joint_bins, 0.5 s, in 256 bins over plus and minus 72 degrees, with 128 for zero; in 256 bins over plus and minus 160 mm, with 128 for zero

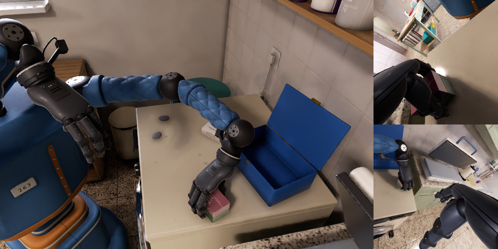R joints 153 7 -82 94 -78 99 -92, 430 47 1143, 0 0 -100, 100 0 0, 96, tips 17 -13 122, 29 106 124, 6 107 125, -18 107 121. L joints -67 144 80 60 136 -82 -98, 651 224 873, 17 -6 -98, 41 91 1, 73, tips 17 -2 123, 28 -91 125, 6 -92 124, -17 -92 121. Torso joints 189. Camera 841 -169 1516, -43 64 -64, 83 56 0

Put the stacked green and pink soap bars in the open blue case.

128 128 128 128 128 128 128 255 128 128 128 128 128 128 128 128 128 128 128 128 130 127 123 130 131 131 126 183 128 125 128 128 131 128 128 131 128 128 130 128 127
